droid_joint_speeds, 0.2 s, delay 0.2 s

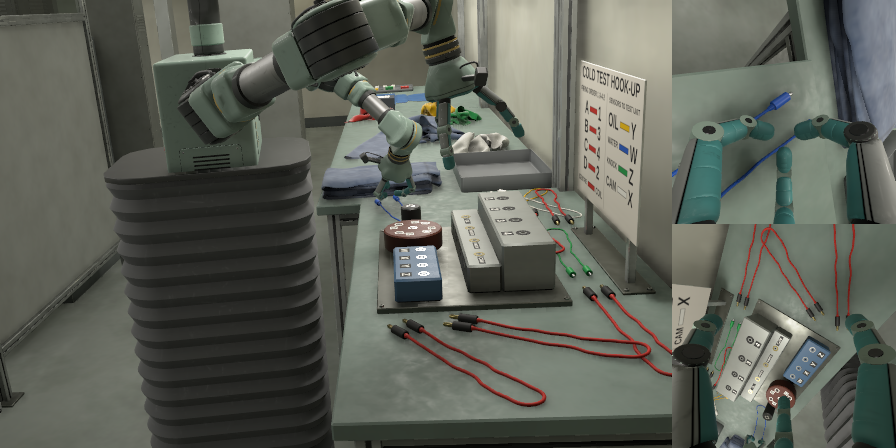R joints 121 56 -104 116 131 -107 -78, 475 -290 318, 26 -4 -97, -95 17 -26, 142, tips 0 -82 147, 71 41 147, -71 41 147. L joints 91 53 -127 99 101 -105 10, 431 481 39, -13 57 -81, -18 79 59, 26, tips 0 21 133, 18 -10 132, -18 -10 132. Torso joints 402. Base. Camera 182 -1459 561, 4 95 -29, 99 -7 -8

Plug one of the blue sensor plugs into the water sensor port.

[-0.01, 0.00, 0.00, 0.00, -0.01, 0.00, 0.00, 0.00, 0.000, 0.000, 0.000, 0.000, 0.000, 0.000, 0.000, 0.000, 0.000, -0.27, 0.30, 0.18, 0.23, -0.45, 0.04, -0.19, 0.82, 0.000, 0.000, 0.000, 0.000, 0.000, 0.000, 0.000, 0.000, 0.000, 0.002, 0.000, 0.000, 0.00]
